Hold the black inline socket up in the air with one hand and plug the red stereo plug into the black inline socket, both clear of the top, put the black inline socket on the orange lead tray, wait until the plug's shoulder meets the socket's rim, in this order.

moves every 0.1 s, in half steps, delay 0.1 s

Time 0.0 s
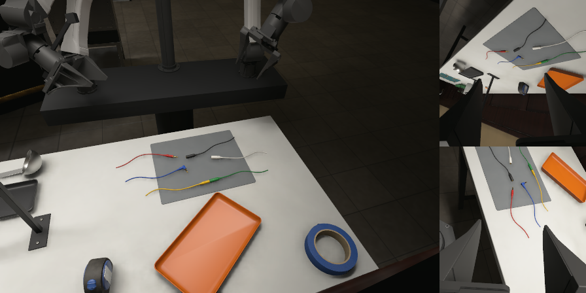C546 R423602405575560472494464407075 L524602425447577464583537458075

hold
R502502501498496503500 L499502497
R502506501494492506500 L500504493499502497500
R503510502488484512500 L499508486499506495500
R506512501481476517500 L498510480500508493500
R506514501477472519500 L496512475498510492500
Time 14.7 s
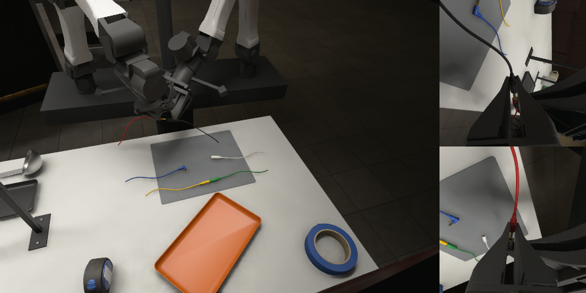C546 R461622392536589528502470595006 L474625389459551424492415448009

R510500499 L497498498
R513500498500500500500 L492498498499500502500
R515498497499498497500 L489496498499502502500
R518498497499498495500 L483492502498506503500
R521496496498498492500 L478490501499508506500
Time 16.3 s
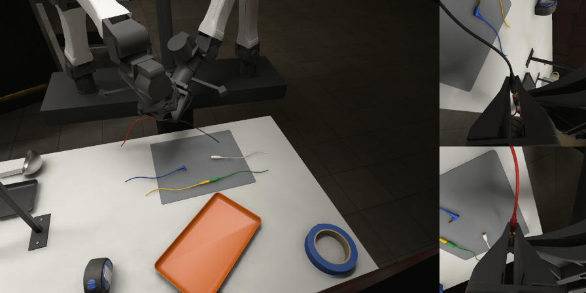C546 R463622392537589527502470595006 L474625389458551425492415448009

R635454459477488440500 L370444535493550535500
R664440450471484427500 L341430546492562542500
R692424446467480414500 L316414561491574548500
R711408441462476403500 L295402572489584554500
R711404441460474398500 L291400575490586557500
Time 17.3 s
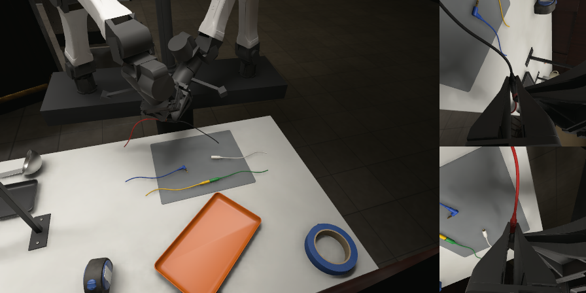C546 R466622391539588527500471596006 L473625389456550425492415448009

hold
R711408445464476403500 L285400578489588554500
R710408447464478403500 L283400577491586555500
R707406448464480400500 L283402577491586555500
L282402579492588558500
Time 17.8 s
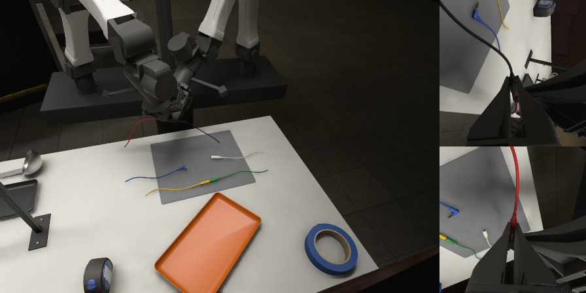C546 R467622391538589526501471596006 L473625389458550424493415448009

R705404447463478397500
R705404447463476397500
R703408447464474403500 L287402574489590554500
R679422452471478416500 L310414563491580548500
R654438458475484428500 L337430548494566543500
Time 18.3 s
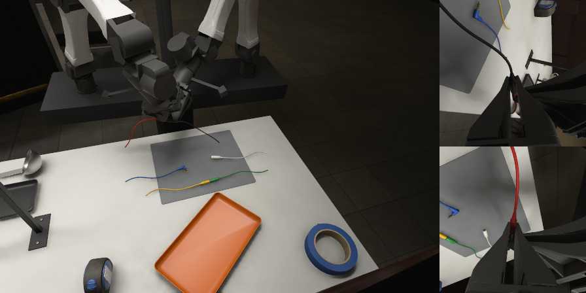C546 R467622391538589526500472596006 L474625389458550424492415448009

R626454467479488441500 L365444537495554536500
R599468474485492454500 L393456525494542529500
R570480483490494469500 L421468516497530521500
R543488490495498481500 L448478509496520514500
R515496502501500494500 L477488503499508506500
R489502510504502505500 L503498499500498500500
R475502515506502513500 L521504496500492496500
R468504518509502517500 L528506496500490493500
R485502514505502507500 L509502501499496497500
R502500508503500499500 L494498503499502502500
R504500505 L493496500501504503500
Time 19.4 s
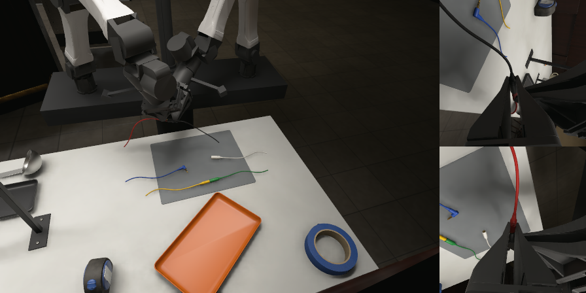C546 R465622392535590527502470596006 L475625388461551423492415448009

R501500505502500501500 L496496500
R501498505
hold
R502498504503500499525
hold
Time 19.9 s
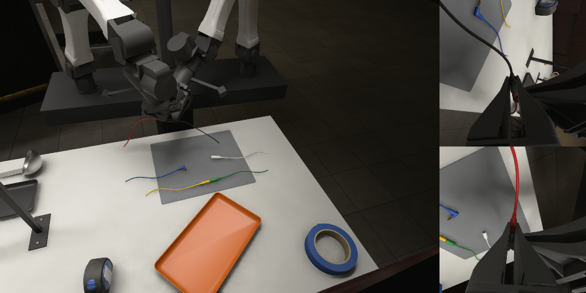C546 R465623391536590527502471596009 L475625389460551424492415447009

hold
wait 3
R489482498
R473464495
R447448499
R420440502 L495496497
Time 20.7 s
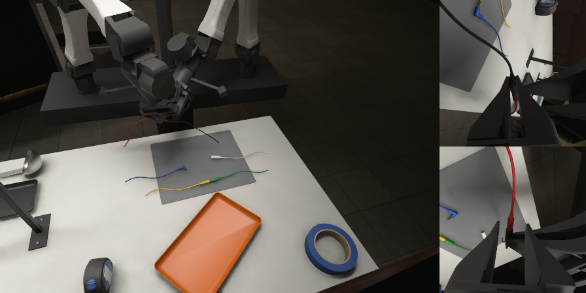C546 R463620391535589528502469595031 L475625389460551424492415447009

R402446510 L503496483504498505500
R394460519 L511498462509492508500
R401476526 L525498434516484512500
R414484524 L538502416524478514500
R432488521 L545506408528476516500
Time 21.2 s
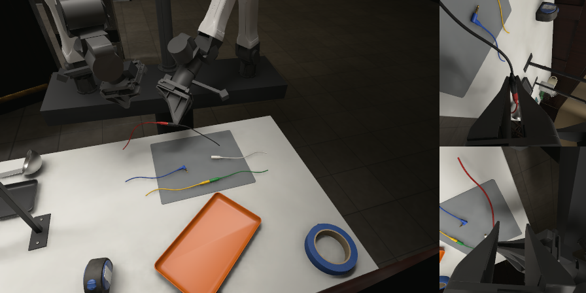C546 R438609393535589527502470595031 L478625380462555425501420440009

R453492517 L545508408528476516500
R473496510 L545510408528478516500
L546512406528476516500
L546514406528476516500
L545516404529476517500
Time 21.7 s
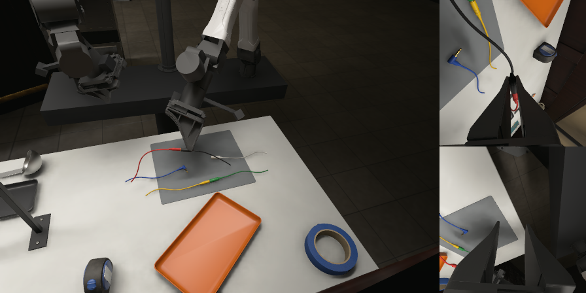C546 R430608395536589528502470595031 L488627360468566432522435427009

L546522406529476517500
L547526407528476516500
L547538407529476514500
L548546410527478513500
L540554428521482512500
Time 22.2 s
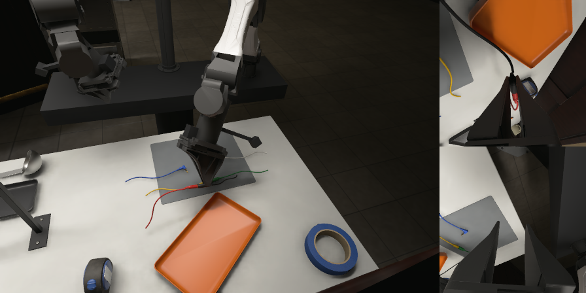C546 R430608395536589528502470595031 L499632336471577443545458421009

L530558448513488510500
L520554466509492505500
L512546472504494505500
L506534482
L500526493
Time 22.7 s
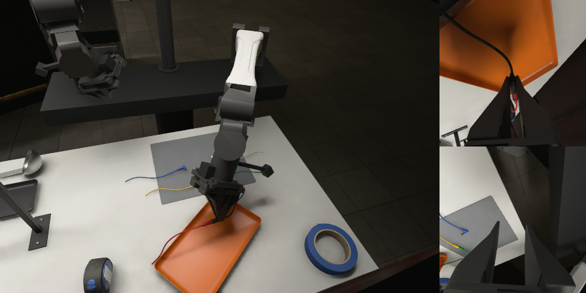C546 R430608395536589528502470595031 L506646324471581450555471422009

L499518495
L500508493497500501500
hold
hold
hold
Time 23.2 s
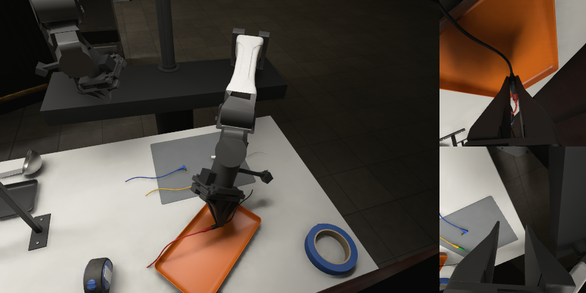C546 R430608395536589528502470595031 L506654325471583453555474421009

L497478485492500502500
L498480487
L501482487492500502500
L500496488496500502500
L502526501503500499500
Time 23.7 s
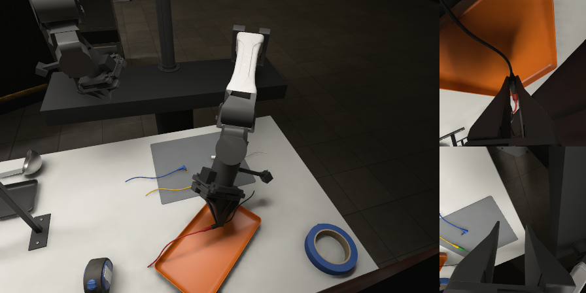C546 R430608395536589528502470595031 L506653325471583452555474421009

L501526503503500499500
L504516500
L505508496499498502500
hold
hold
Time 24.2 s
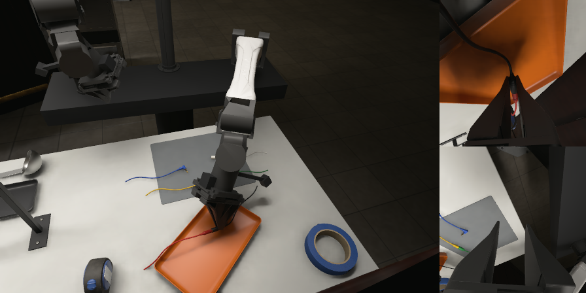C546 R430608395536589528502470595031 L506656324471582452556473421009

hold
L502508504503500499500
hold
hold
L503498499500500500512
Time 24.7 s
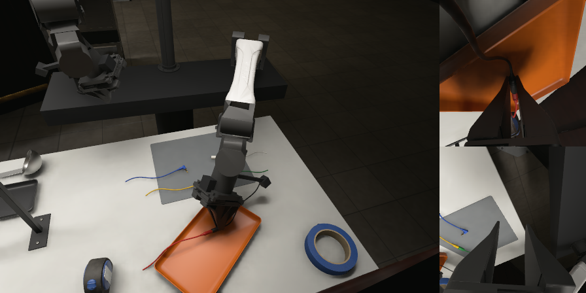C546 R430608395536589528502470595031 L506659326471585455556476420009

L500488496497500501500
hold
L503492499
L501492503500500500500
L501470498495500501500
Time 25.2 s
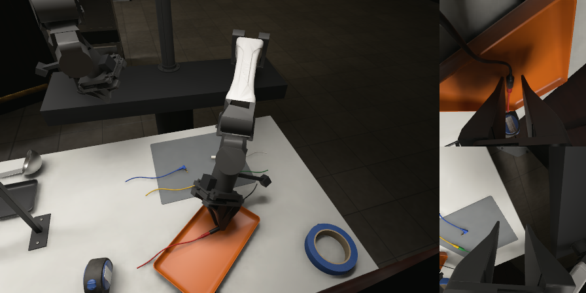C546 R430608396536589528502470595031 L505656324471583452555474421021

L507440500492500502500
L508420510492500502517
L518402520492500502500
L528402535495500501500
L537412552
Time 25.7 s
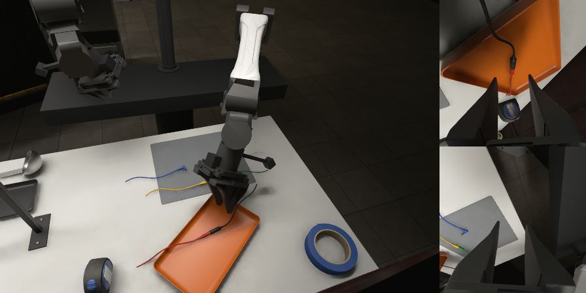C546 R430608395536589528502470595031 L509636327470579446556469423038

L541426561503500499500
L534450557
L522472541505500499500
L512492528507500500500
L506500517
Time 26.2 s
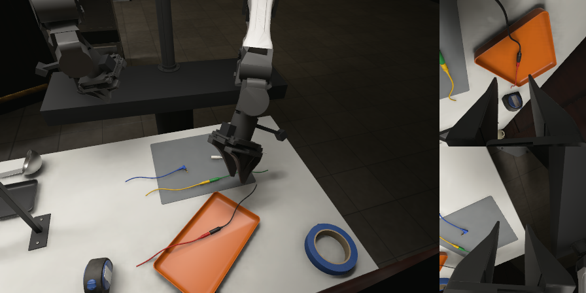C546 R430608396536589528502470595031 L515624337470579446556468424038

hold
hold
hold
hold
hold
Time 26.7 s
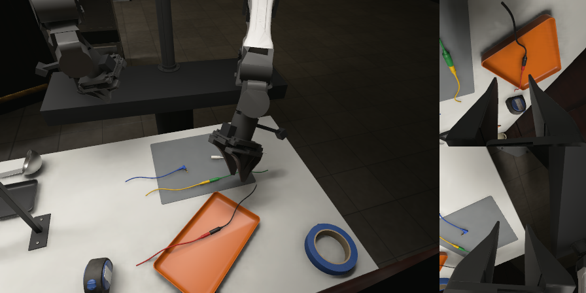C546 R430608396536589528502470595031 L515622338470578445556467424038

hold
hold
hold
hold
hold
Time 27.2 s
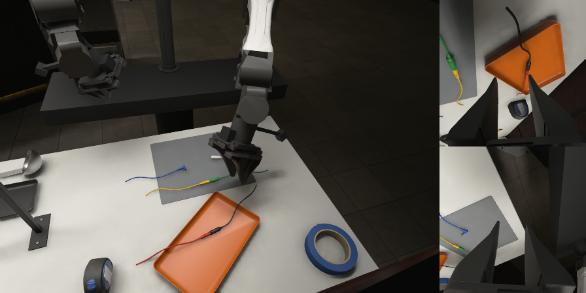C546 R430608396536589528502470595031 L515624338470579446556469423038

hold
hold
hold
hold
hold
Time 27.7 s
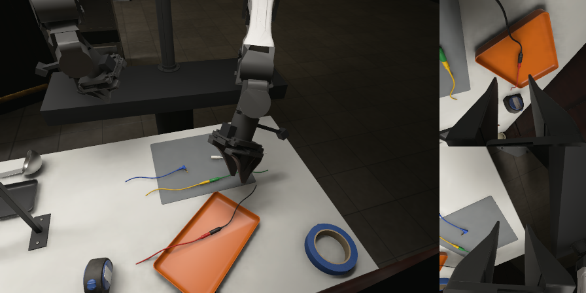C546 R430608396536589528502470595031 L515624339470579447556469423038

hold
hold
hold
hold
hold
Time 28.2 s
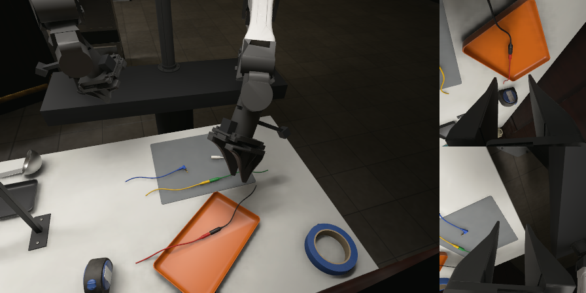C546 R430608396536589528502470595031 L515623338470579446556469423038

hold
hold
hold
hold
hold
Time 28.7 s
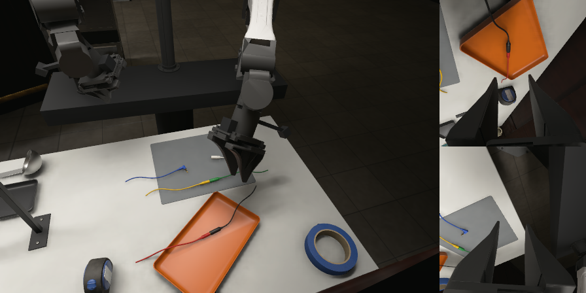C546 R430608396536589528502470595031 L515623338470579446556469423038

hold
hold
hold
hold
hold
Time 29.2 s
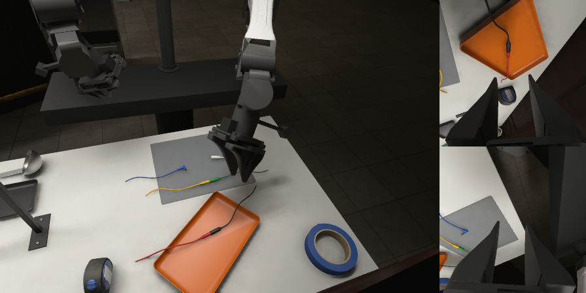C546 R430608396536589528502470595031 L515623338470579446556469423038

hold
hold
hold
hold
hold
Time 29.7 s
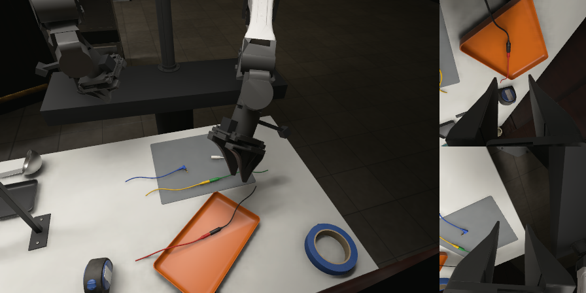C546 R430608396536589528502470595031 L515623338470579446556469423038

hold
hold
hold
hold
hold
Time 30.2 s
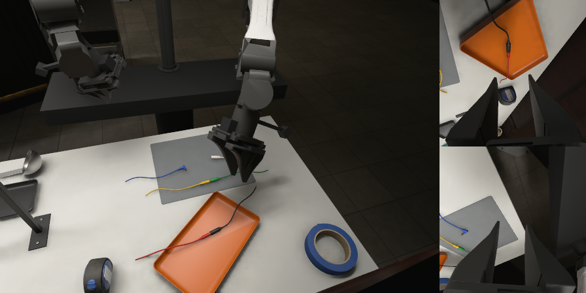C546 R430608396536589528502470595031 L515623338470579446556469423038

hold
hold
hold
hold
hold
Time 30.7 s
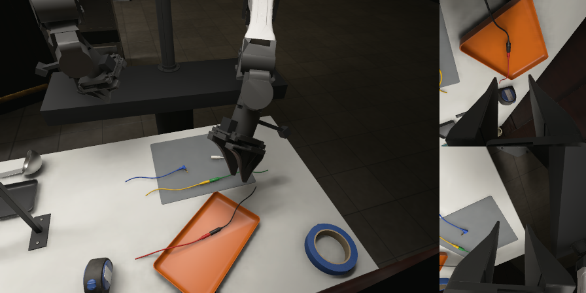C546 R430608396536589528502470595031 L515623338470579446556469423038

hold
hold
hold
hold
hold
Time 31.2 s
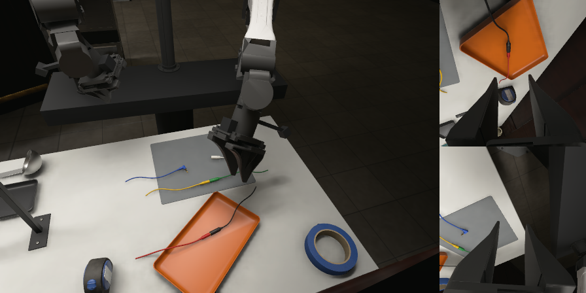C546 R430608396536589528502470595031 L515623338470579446556469423038

hold
hold
hold
hold
hold
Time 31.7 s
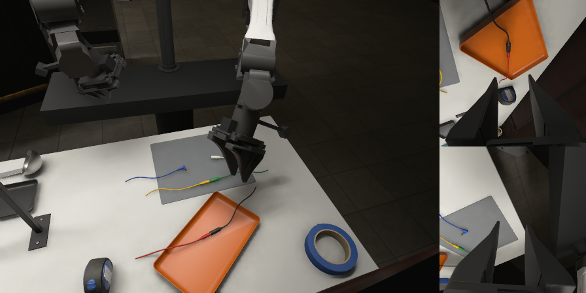C546 R430608396536589528502470595031 L515623338470579446556469423038

hold
hold
hold
hold
hold
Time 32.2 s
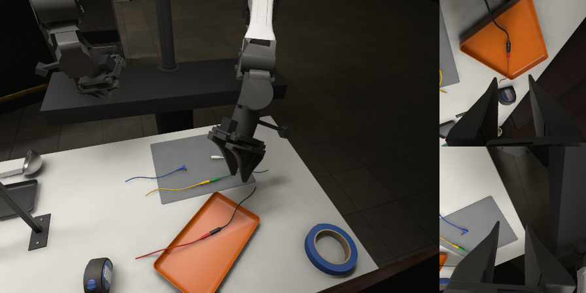C546 R430608396536589528502470595031 L515623338470579446556469423038

done
